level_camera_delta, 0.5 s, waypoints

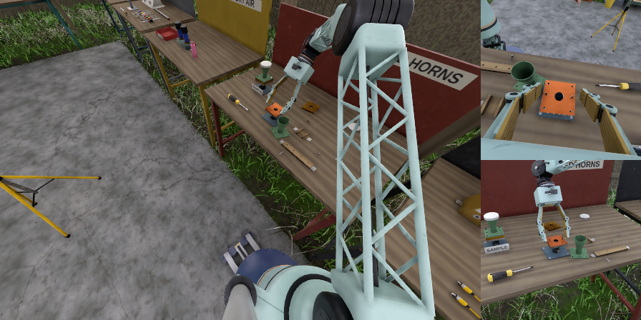R 212 610 784, -48 80 -36, -61 -1 79, 106. Camera 710, 0 84 55, 100 0 0

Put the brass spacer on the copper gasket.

R511464505511545545500
